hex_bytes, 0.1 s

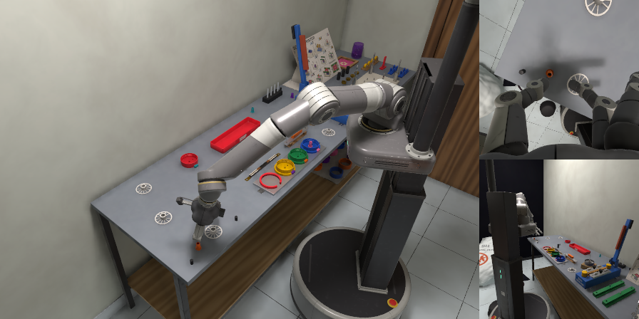R -140 1060 919, -19 97 15, 22 -10 97, 36, tips 0 -30 176, 30 125 157, 0 29 178, -30 123 158. Base. Camera 1949, 0 62 78, 100 0 0

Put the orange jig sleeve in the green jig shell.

7F97CA8778078097FCC36800800800800800800800800800800800800800800800
